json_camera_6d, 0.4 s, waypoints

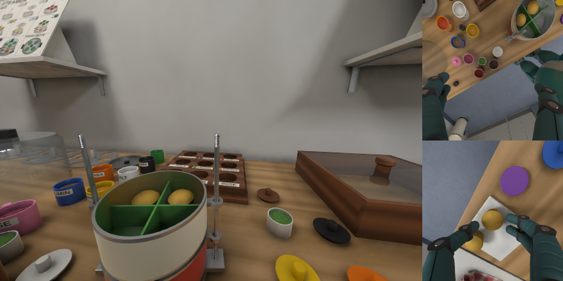R 820 198 -20, 3 98 18, -43 -15 89, 46, tips 0 -32 145, 12 31 147, -12 31 147. L -273 -88 118, -1 97 24, 72 17 -68, 126, tips 0 82 142, 12 -81 143, -12 -81 142. Base. Head 9 14. Camera 229, 0 -97 -25
{"right": {"position": [0.820, 0.198, -0.020], "rotation": [-0.905, 0.102, -0.414, -0.425, -0.150, 0.893], "gripper": 0.046, "thumb": [0.000, -0.032, 0.145], "index": [0.012, 0.031, 0.147], "middle": [-0.012, 0.031, 0.147]}, "left": {"position": [-0.273, -0.088, 0.118], "rotation": [0.697, -0.164, 0.698, 0.717, 0.172, -0.676], "gripper": 0.126, "thumb": [0.000, 0.082, 0.142], "index": [0.012, -0.081, 0.143], "middle": [-0.012, -0.081, 0.142]}, "base": [0.000, 0.000, 0.000], "head": [0.165, 0.249]}

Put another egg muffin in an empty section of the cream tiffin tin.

{"right": {"position": [0.820, 0.205, -0.018], "rotation": [-0.905, 0.103, -0.414, -0.425, -0.150, 0.893], "gripper": 0.046, "thumb": [0.000, -0.032, 0.145], "index": [0.012, 0.031, 0.146], "middle": [-0.012, 0.031, 0.147]}, "left": {"position": [-0.273, -0.089, 0.118], "rotation": [0.697, -0.164, 0.698, 0.717, 0.172, -0.676], "gripper": 0.126, "thumb": [0.000, 0.083, 0.142], "index": [0.012, -0.081, 0.143], "middle": [-0.012, -0.081, 0.143]}, "base": [0.000, 0.000, 0.000], "head": [0.165, 0.249]}
